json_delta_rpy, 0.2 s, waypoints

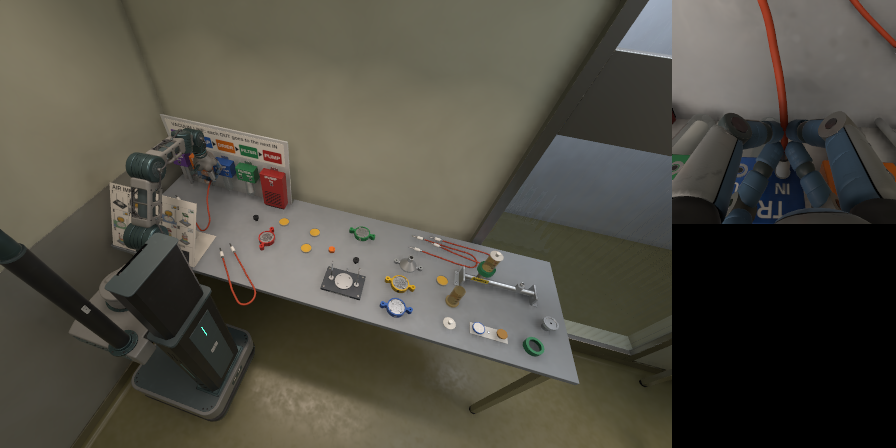R 71 -636 171, 1 -17 -98, 76 -64 12, 9, tips 0 -13 157, 15 0 157, 0 15 156, -14 0 156. Base. Camera -811 337 1183, 15 -65 -75, -96 -29 6

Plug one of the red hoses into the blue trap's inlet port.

{"arm": {"position": {"x": 0.0, "y": -0.8, "z": -0.2}, "rotation": {"roll": 0.1, "pitch": 0.0, "yaw": -0.1}, "grip": 0.00, "thumb": {"thumb_x": 0.0, "thumb_y": 12.5, "thumb_z": -9.5}, "index": {"index_x": -21.5, "index_y": 0.0, "index_z": -15.5}, "middle": {"middle_x": 0.0, "middle_y": -20.0, "middle_z": -13.5}, "ring": {"ring_x": 19.0, "ring_y": 0.0, "ring_z": -13.5}}}
